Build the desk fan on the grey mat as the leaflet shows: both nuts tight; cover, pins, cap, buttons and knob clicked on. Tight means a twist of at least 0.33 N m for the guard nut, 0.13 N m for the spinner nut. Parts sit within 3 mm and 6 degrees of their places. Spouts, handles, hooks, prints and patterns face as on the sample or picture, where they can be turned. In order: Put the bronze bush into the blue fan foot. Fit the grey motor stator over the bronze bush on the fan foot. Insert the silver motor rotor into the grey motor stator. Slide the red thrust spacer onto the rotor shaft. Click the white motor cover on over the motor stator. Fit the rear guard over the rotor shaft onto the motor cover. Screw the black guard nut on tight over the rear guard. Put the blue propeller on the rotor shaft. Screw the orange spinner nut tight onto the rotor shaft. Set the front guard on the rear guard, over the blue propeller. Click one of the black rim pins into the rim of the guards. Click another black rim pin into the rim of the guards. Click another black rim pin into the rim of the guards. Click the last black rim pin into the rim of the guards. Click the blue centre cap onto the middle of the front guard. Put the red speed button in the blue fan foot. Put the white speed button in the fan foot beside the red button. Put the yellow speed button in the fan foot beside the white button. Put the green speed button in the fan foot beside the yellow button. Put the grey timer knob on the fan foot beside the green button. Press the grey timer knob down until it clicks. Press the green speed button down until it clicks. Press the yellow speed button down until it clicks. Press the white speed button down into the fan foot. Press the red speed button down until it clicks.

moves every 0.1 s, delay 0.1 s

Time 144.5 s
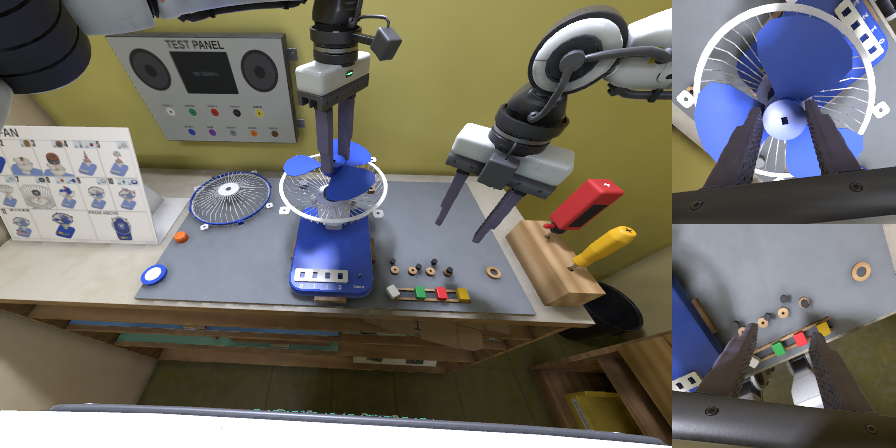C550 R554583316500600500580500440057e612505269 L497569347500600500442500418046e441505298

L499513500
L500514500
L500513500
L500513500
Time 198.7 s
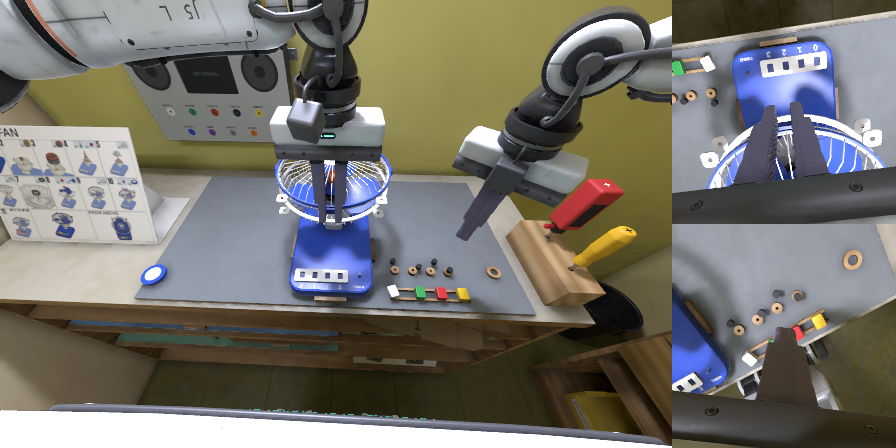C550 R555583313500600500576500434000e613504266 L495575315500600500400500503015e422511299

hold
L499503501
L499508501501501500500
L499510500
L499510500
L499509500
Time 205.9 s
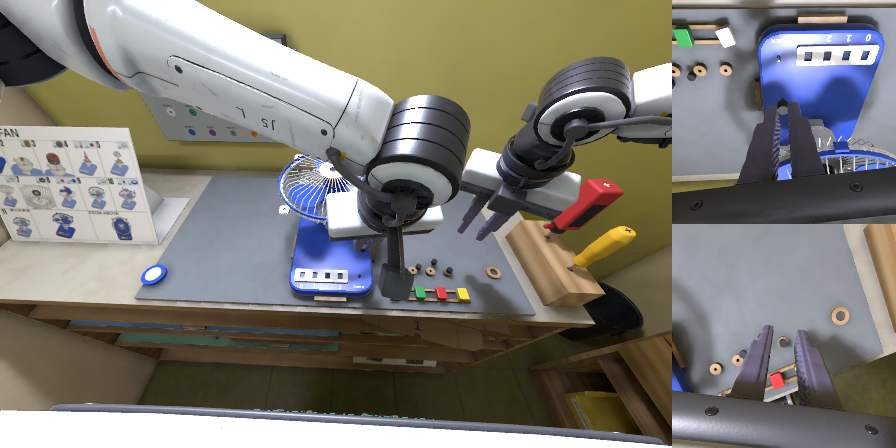C550 R561593318515596523585500447024e613506267 L506584310499592538400501496011e435502296

R475526489508500495500 L465473503500519501500
R484524494505500497500 L465475509500518501500e444497485
R492522499503501499500e494516516 L466477513500518501500
R498516502 L467479518500518501500
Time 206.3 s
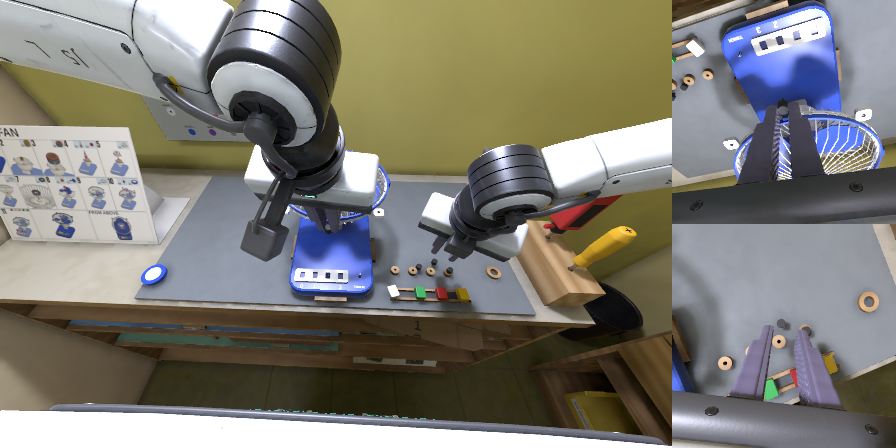C550 R554604316520593532585500447024e605508277 L491572313510592537403501525011e409501290

R501509502 L468483523500518501500
R502504501 L469488525500517500500
L471494525500516500500
L478505520500511501500
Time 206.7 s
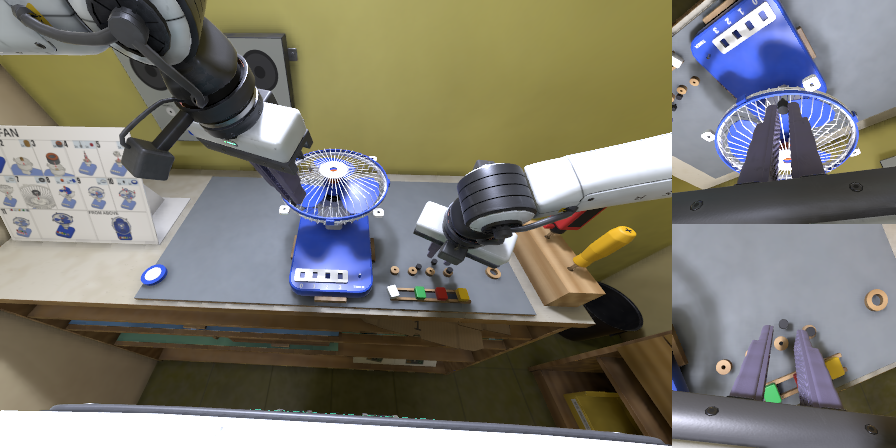C550 R554606316520593532585500447024e606510278 L477567324520593532413501549011e391510283

L486513515500505501500
L494514508501502501500
L498510502
L500505500
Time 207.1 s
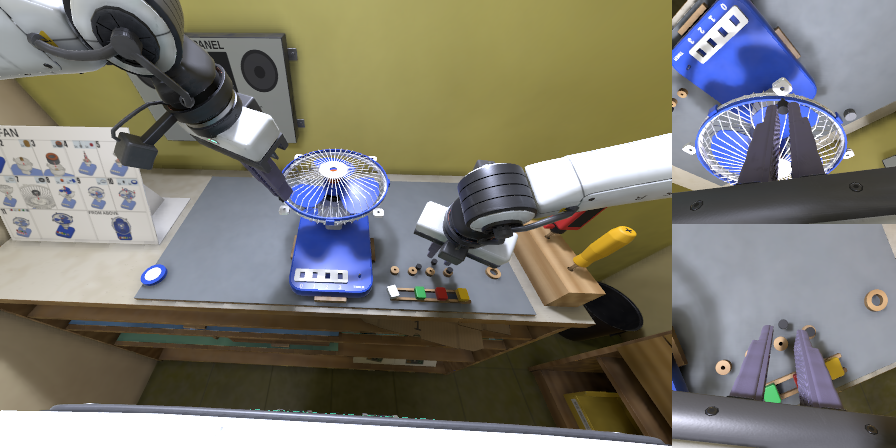C550 R554606316520593532585500447024e606510278 L473572328520593532416500554011e388514282

hold
hold
hold
R501504503
R502508505
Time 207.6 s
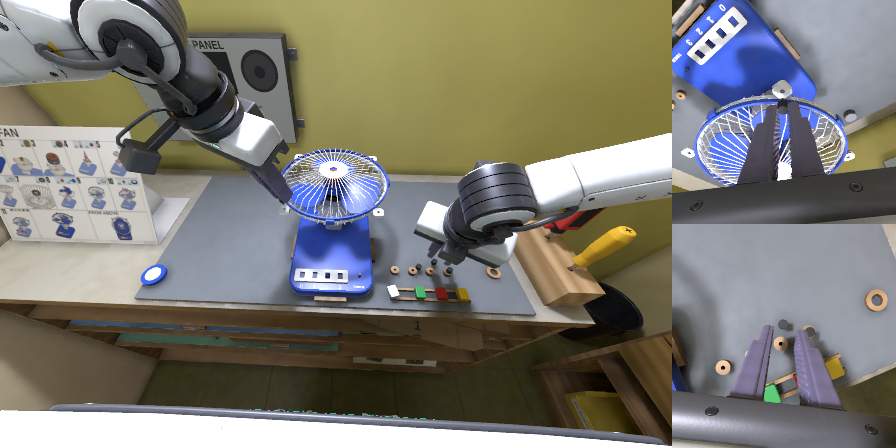C550 R554606316520593532585500447024e606511278 L473572328520593532415500553011e388514283

R504514508e504514503 L500500500
R505519510e507522504
R505518509
R504515507500499500500
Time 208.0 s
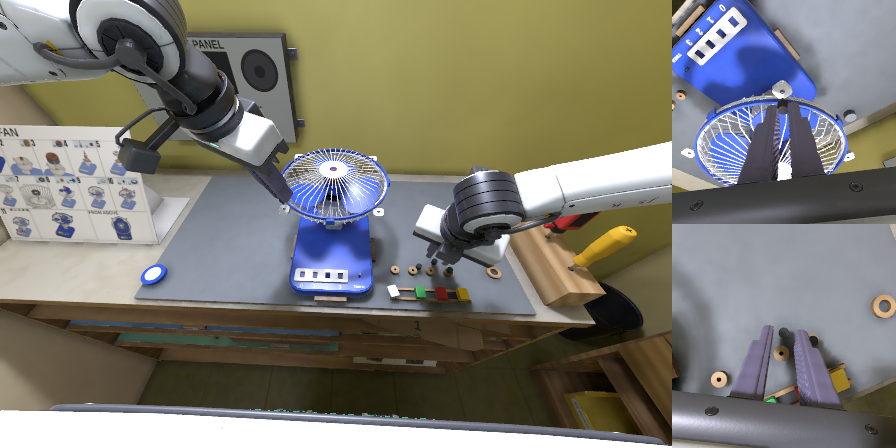C550 R556613320520593531585500447024e607518280 L473572328520593532415500553011e388514282

R502511504
R502507502
hold
hold
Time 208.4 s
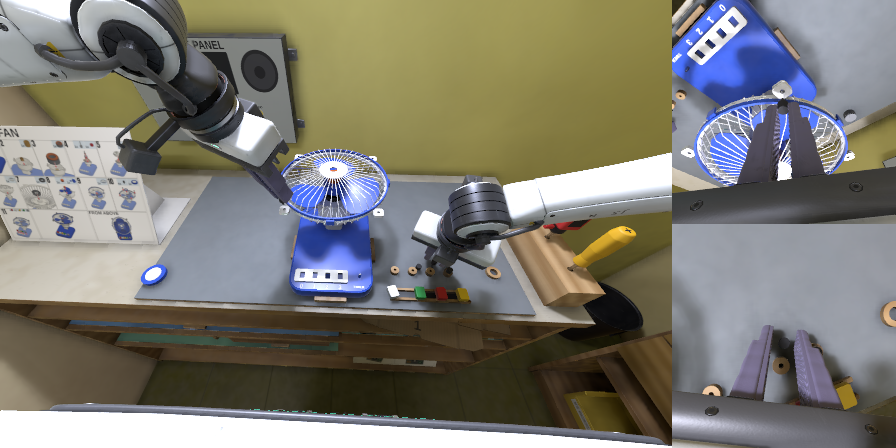C550 R557618321520593532585500447024e607520280 L473572328520593532415500553011e388514282

hold
R500500500500500500476
hold
hold
hold
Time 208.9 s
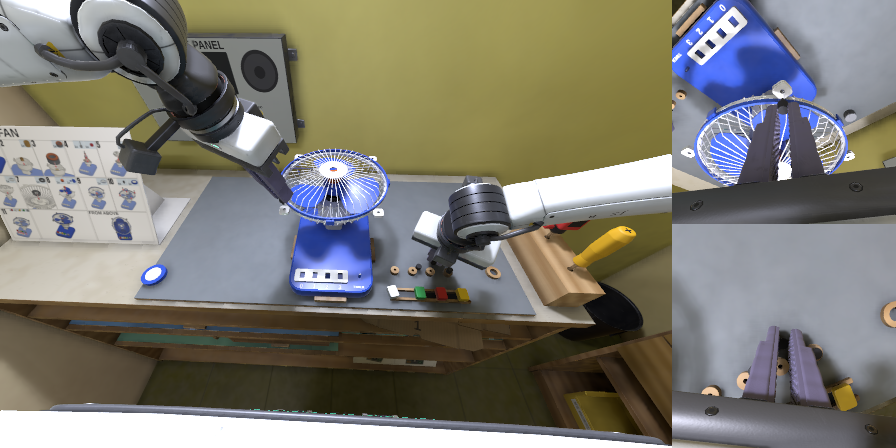C550 R557618321520593532585500447011e607520280 L473572328520593532415500553010e388514282

hold
hold
R500496500
R500490500
R497480504
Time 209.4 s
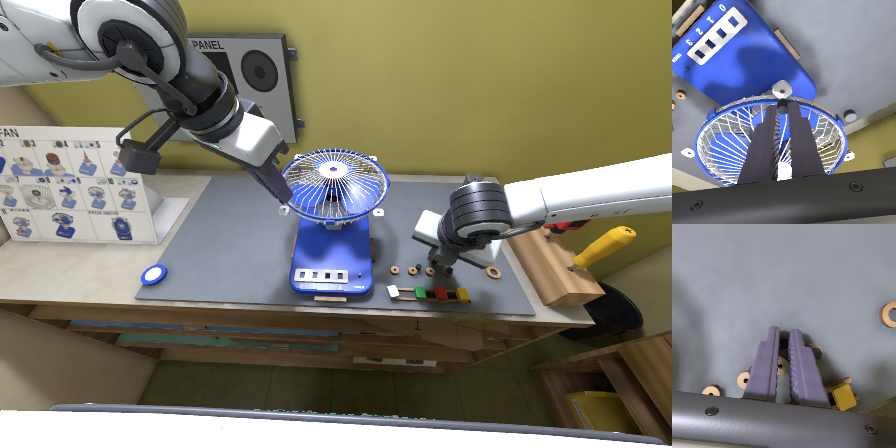C550 R557615322520593532585500447011e607519280 L473572328520593532415500553011e388514282

R492470511
R486463519
R482462525e483480506
R480463528e479481508
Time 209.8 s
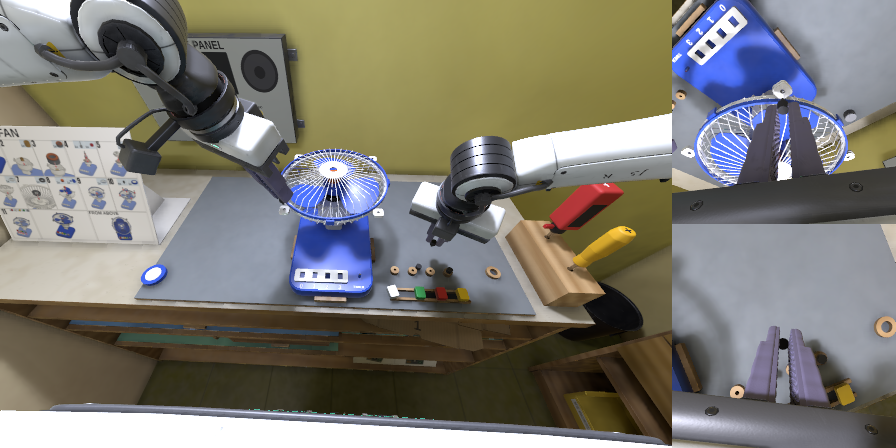C550 R551601329520593531585500447011e603512281 L473572328520593532415500553011e388514282

R478464530e476485510
R477465531
R477466532
R477468533
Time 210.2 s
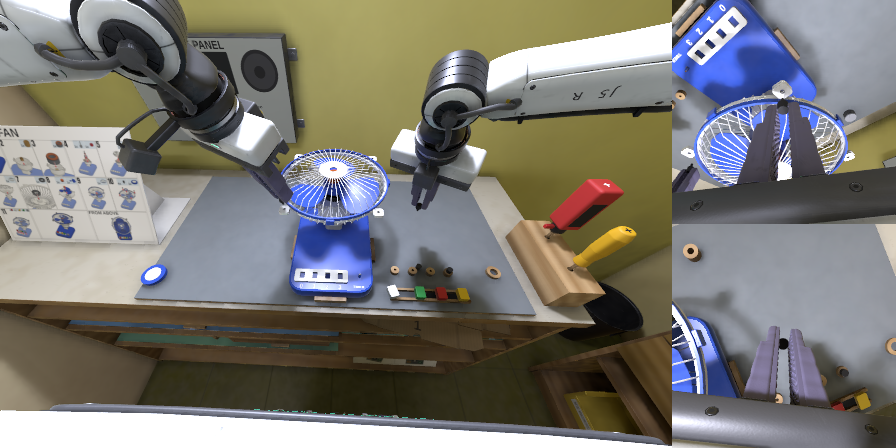C550 R541585343520593531585499447011e592506285 L473572328520593532415500553011e388514282

R477469534
R476471535
R474473536
R474477536501501500500
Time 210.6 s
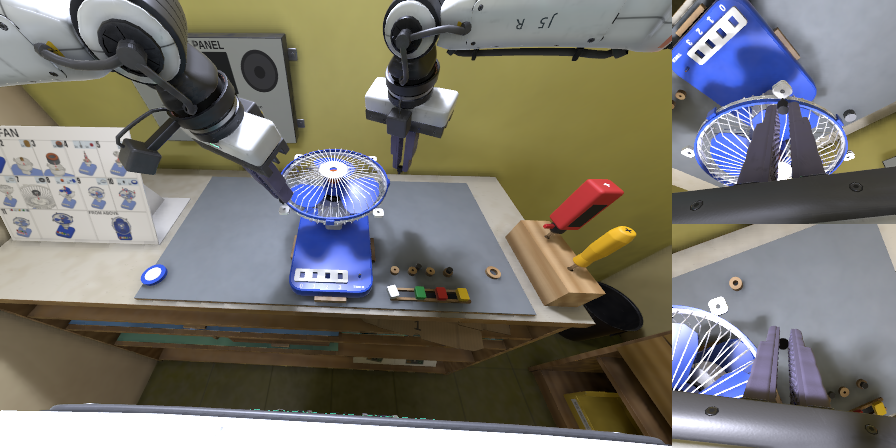C550 R530572358520593531585499447011e576505291 L473572328520593532415500553011e388514282

R476483536
R480494530
R486508521
R493514513
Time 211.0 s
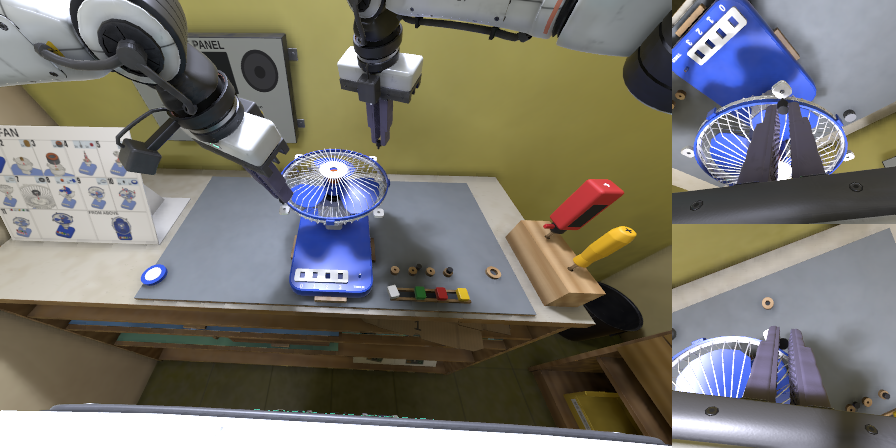C550 R521569370520593531585499447011e559509295 L473572328520593532415500553011e388514282

R498512505
R500507501
hold
hold
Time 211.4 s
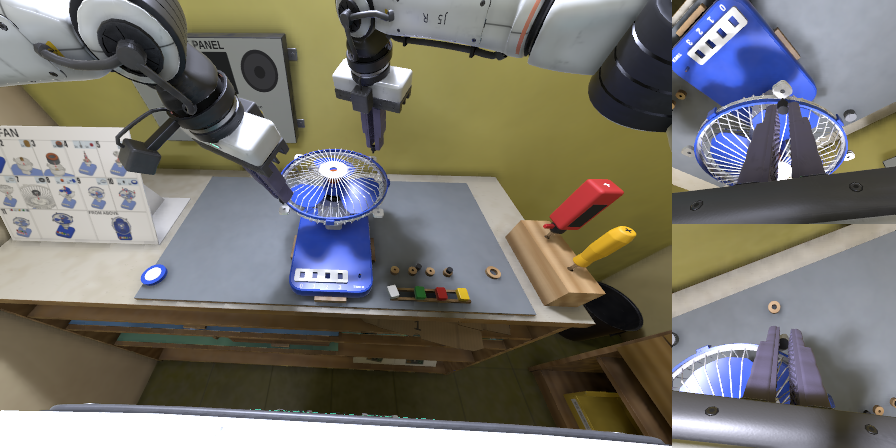C550 R520572372520593531585500447011e558511296 L473572328520593532415500553011e388514282

hold
R501504500 L500504500
R501508500 L500508500
R500509500 L500509501
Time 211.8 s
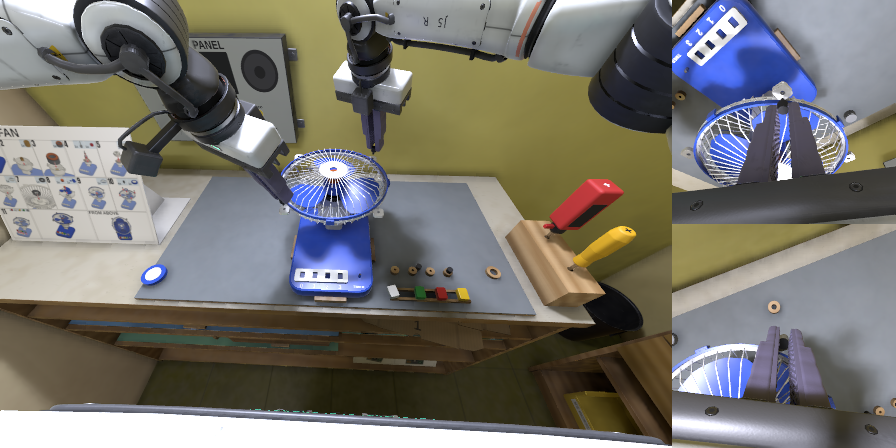C550 R520574372520593531585500447011e559511296 L473574328520593532415500553011e388515283

R500508500 L500508500
R500507500 L500507500
R500506500 L500506500
hold
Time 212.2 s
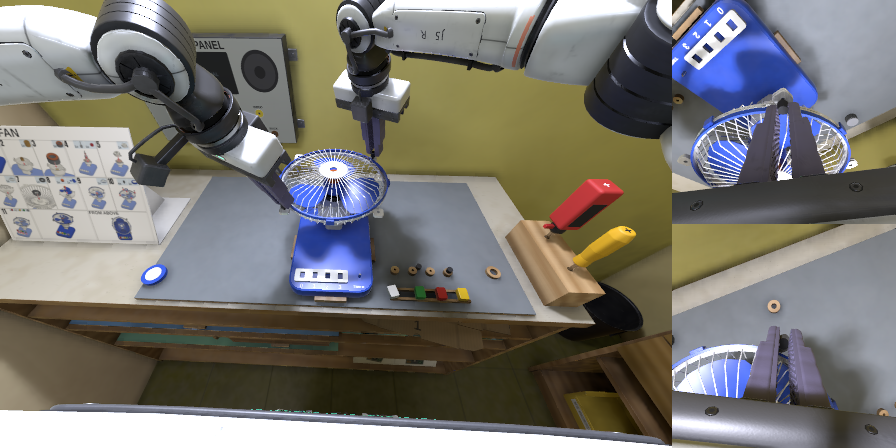C550 R520577372520593532585500447011e559512297 L473577328520593532415500553011e388516283

L501504501
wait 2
R501507500 L501507501
R501512500 L501510501
R501516500 L501513501e499501500
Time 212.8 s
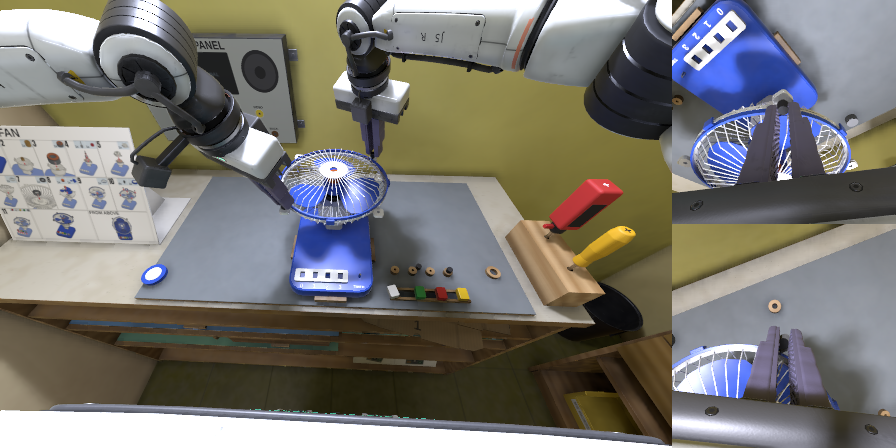C550 R520577372520592532585500447011e559513297 L473577328520592533415500553011e388516284

R501518500 L501514501
R500521500 L501516501
R500524500 L501518501
R501525500 L501519501
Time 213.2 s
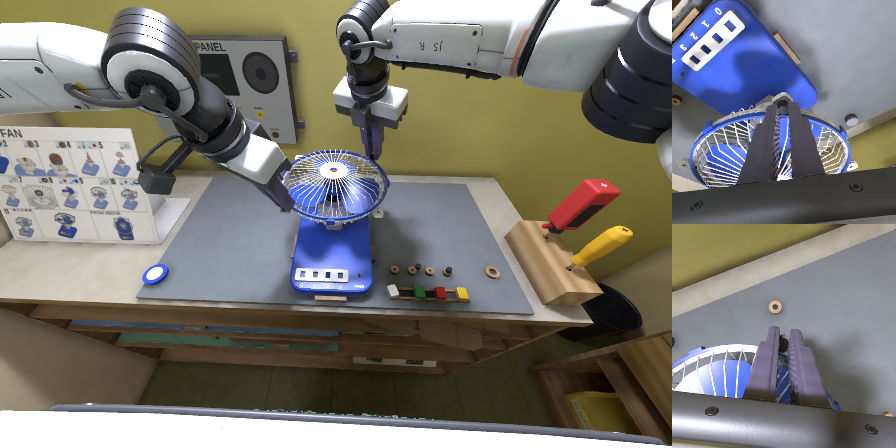C550 R520579373520592534584501446011e560514298 L473578329521592534415499553011e388516284

hold
hold
R501519500 L501515501
R501513500 L501510501
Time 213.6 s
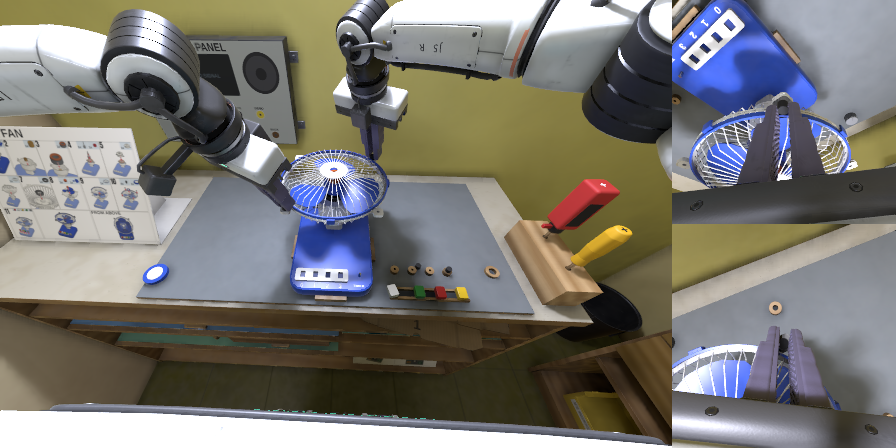C550 R520578373520592534584501446011e560513298 L473578329521592534415499553011e388516284

R501508500 L501506501
R501503500 L501503501
R501502500 L501502501
hold
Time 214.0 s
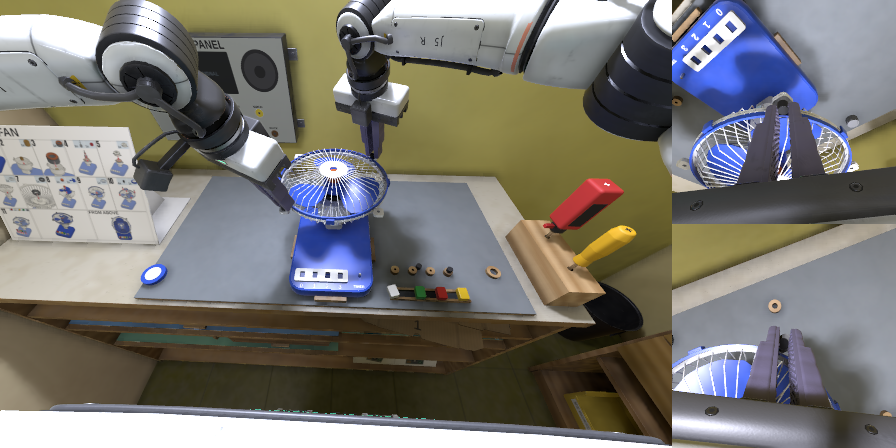C550 R520578372520593532585500447011e559513297 L473578328520593532415500553011e388515283

hold
R501502500500500500510 L501502501499500500510
R501502500500500500509 L501502501499500500509
L501502501500500500500
hold
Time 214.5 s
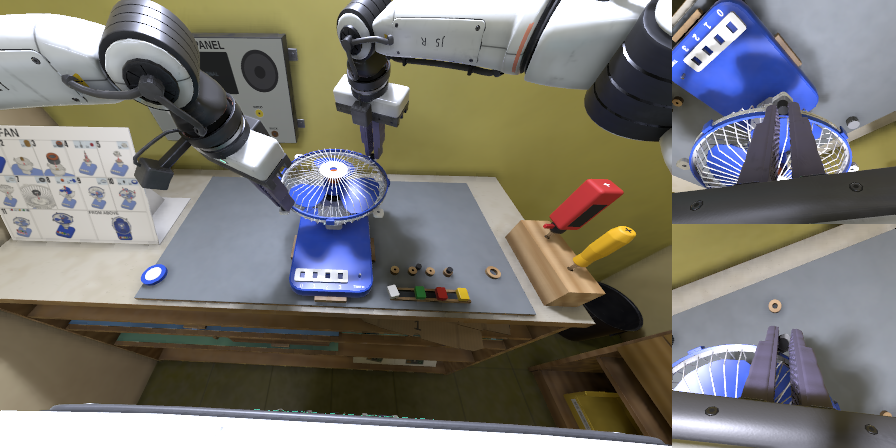C550 R520578372520593532585500447021e560513297 L473578328520593531415500553020e388516283

R500500500
L500500499
R499497499 L499497498
R498492497 L498491497
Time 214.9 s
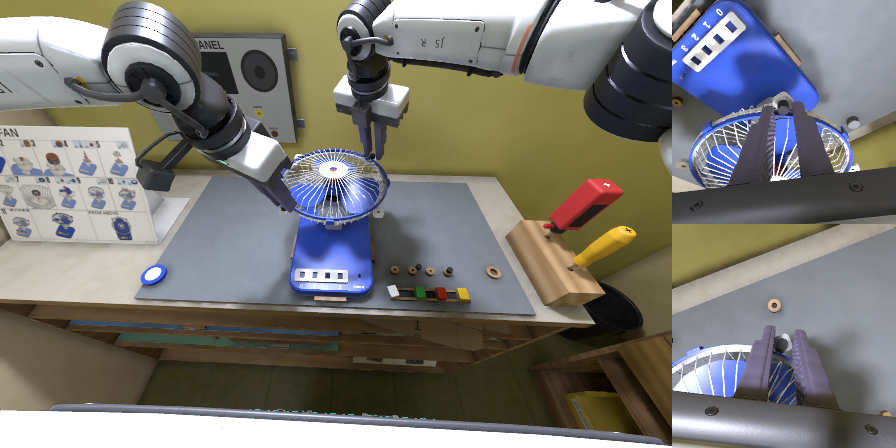C550 R520578372520593532585500447020e560513296 L473578328520593532415500553020e388515283

R499483493 L502483494
R503473487499499501500 L510476490500501500500
R512474482498495501500 L525478487500502500500
R526485479497489502500e542484488 L540487487500503500500e531482516
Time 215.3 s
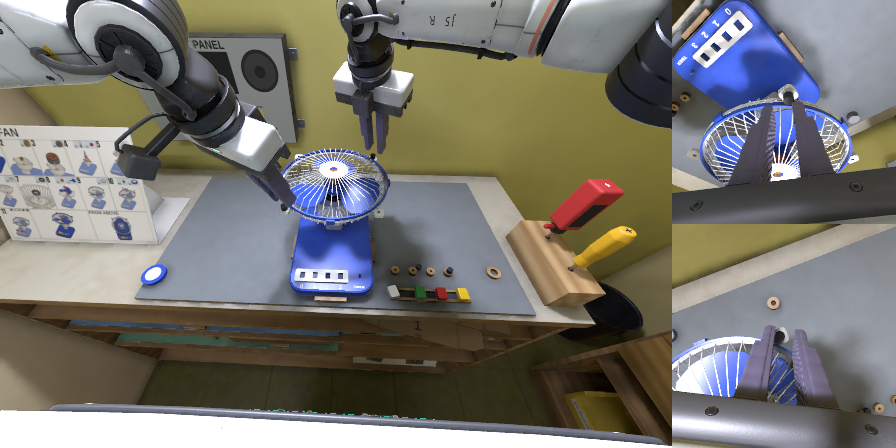C550 R521569367519593532586500448020e565507294 L476570324521593532416500554020e392511284

R534495478495485503500 L549497489500504500500e540484519
R534500478494484503500 L551503490500505500500
R532502480493484502500 L550507490500505500500
R531503481493483501500 L550510491500505500500
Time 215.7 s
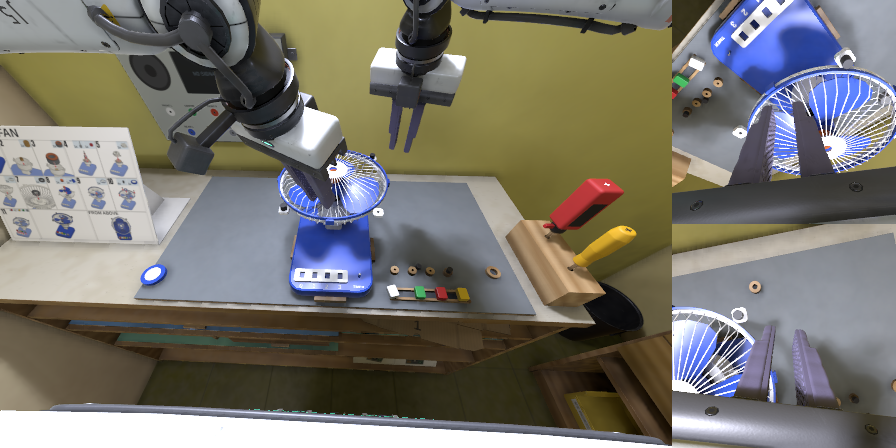C550 R535567358509596528595501468020e587505287 L497569319522593530420500559020e410506293

R532505480494483501500 L550514492500505499500
R533506480494484501500 L549517493500505499500e543501511
R533506480493484500500 L546521493500505500500e543504509
R533507481493483500500 L544524494501505499500
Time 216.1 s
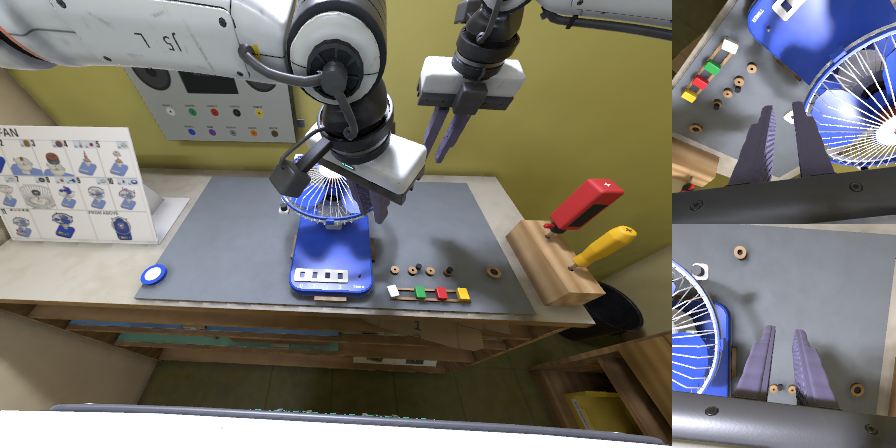C550 R550569349501598521600500494020e602509280 L519575316524593528424500565020e431507298

R533508481493483500500 L542529496501505499500
R533508481494484499500 L539532498500506499500
R533509481494484498500 L533536499500505499500
R533511481493483498500 L525538500500504500500
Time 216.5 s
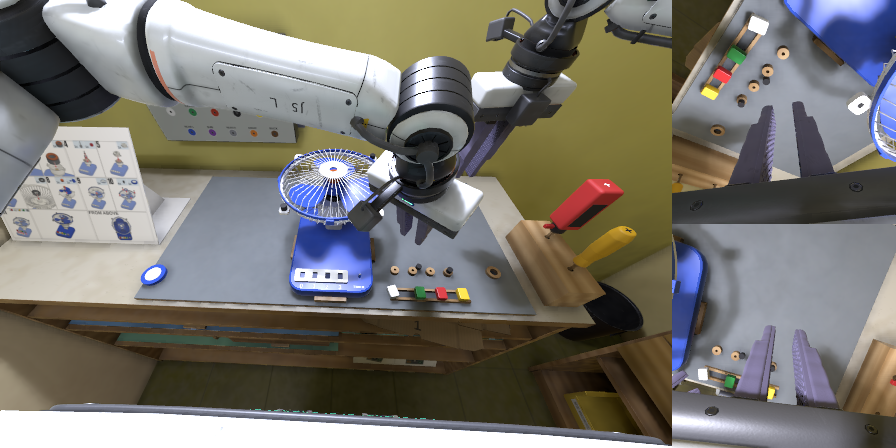C550 R564572341497599511598500519020e612514273 L537589314526593526430500571020e447515301

R532512482494484498500 L517536502
R531513483495485498500e514506485 L510530504501501499500
R527514485496488498500 L505522504501501499500
R522515488497493498500 L503514503
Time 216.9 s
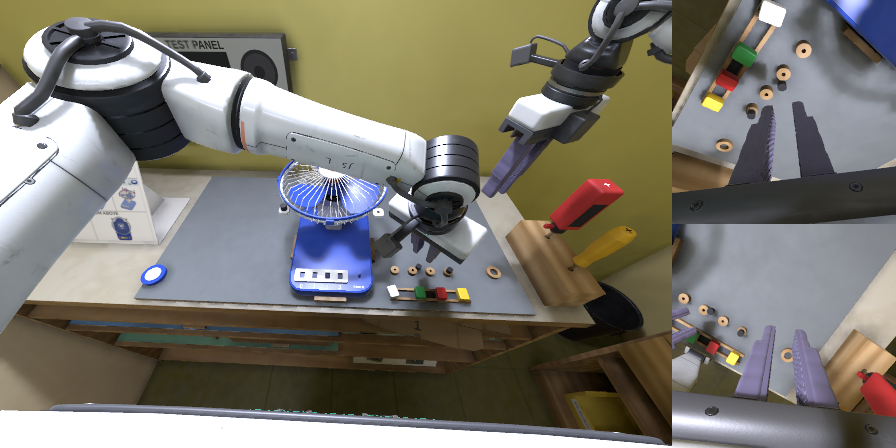C550 R578578333498600502591500542020e619518266 L544603315527593526432499573020e453523302

R516514492498496499500 L502508502
R508511496
R503507499
hold
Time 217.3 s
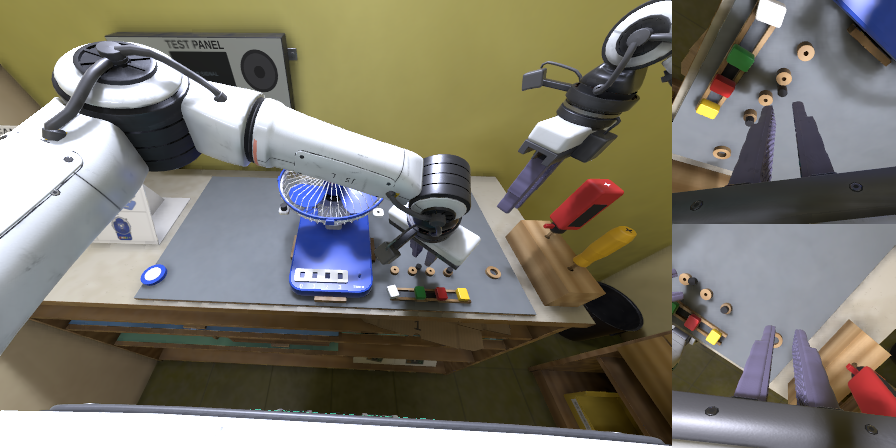C550 R584583330499600500588501547020e621520264 L545606316527593526432500574020e454524302

hold
hold
L501503500500500500512
L501507501
L501509501
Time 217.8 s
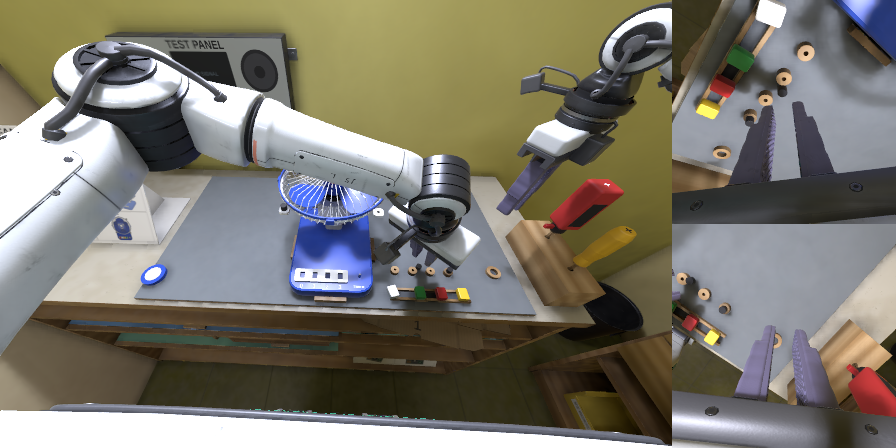C550 R584583330499600500588500547020e621520264 L545607316527593526432500574020e454525302

L500510500
L501510500
L501510501
L502512503
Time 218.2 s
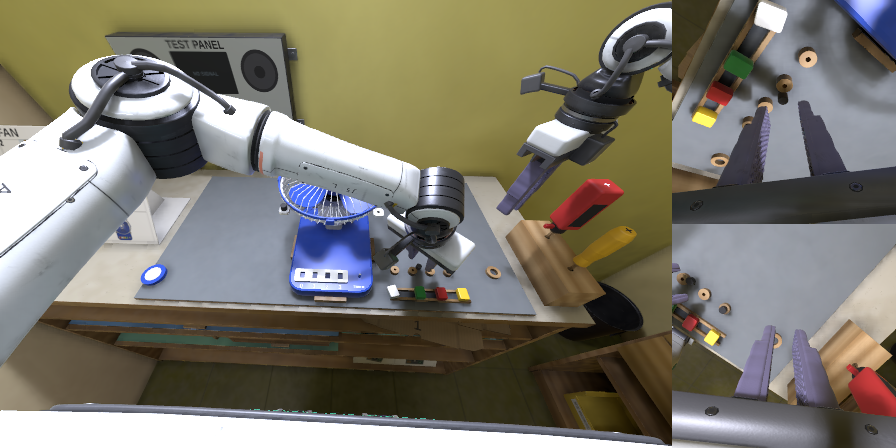C550 R584583330499600500588500547020e621520264 L546611316528593526432500574032e455527302

L504513504
L504511503
L502508502
L501504501
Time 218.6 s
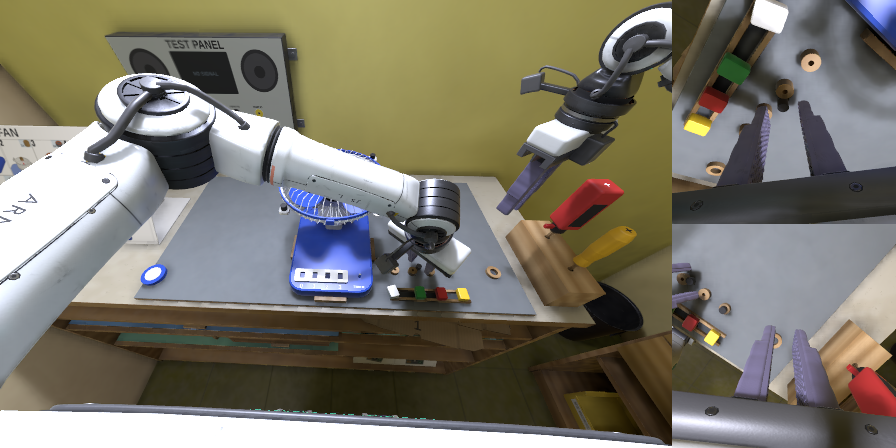C550 R584583330499600500588500547020e621520264 L547617317527593526432500574032e457531302

hold
hold
R500500500500500500512 L500500500500500500468
hold
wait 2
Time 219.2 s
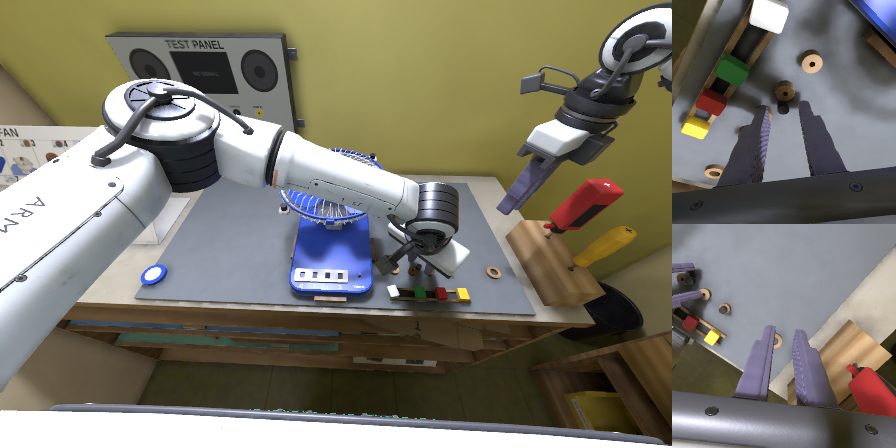C550 R584583330499600500588500547020e621520264 L547617318527593526432500574032e457531302

hold
hold
L500499500
L500494500
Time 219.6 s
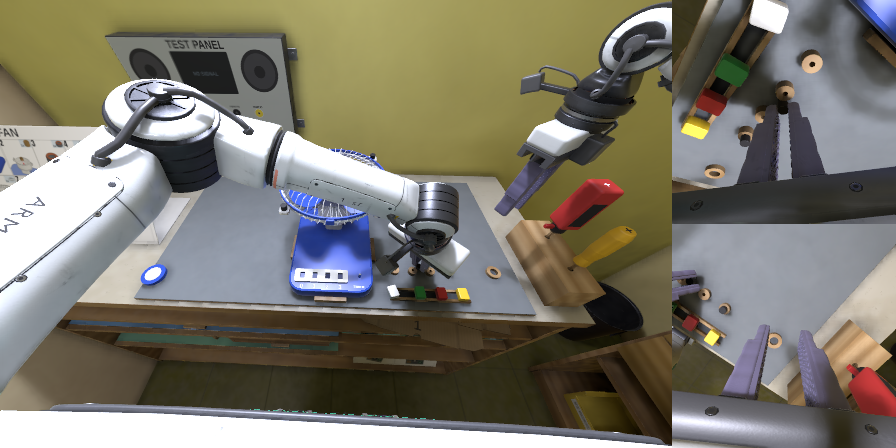C550 R584583330499600500588500547032e621520264 L547617317527593526432500574011e457531302

L500486500
L499474500500499500500
R499500499 L499462501499498500500
R498497497 L496455503500494500500
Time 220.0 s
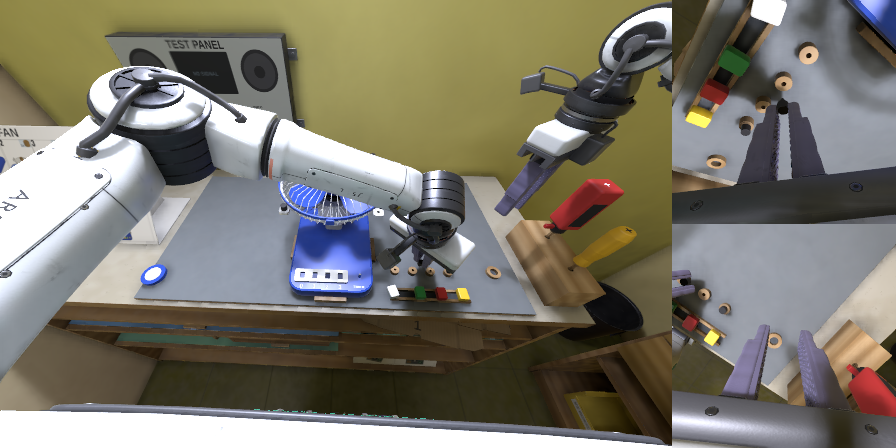C550 R584583330499600500588500547032e621520264 L547608318527593526431500573011e456525302

R496496493501499500500 L493453506500489500500
R490501486504497502500 L490456508500485500500
R485509480508494505500 L488460510500483500500
R483517477510492506500 L485464512500482500500
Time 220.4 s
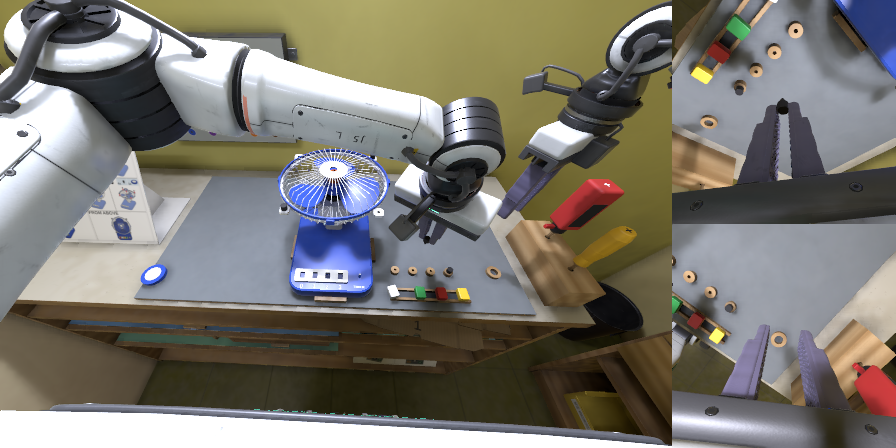C550 R581584325497600505587500550032e625522258 L543588320523593530419500559011e454514299

R482521477510491507500 L482466515500482501500
R481523478510491508500 L478469517500482501500
R481524479510491508500 L476472519500483500500e491482494
R483524482509492508500 L474475520500483500500
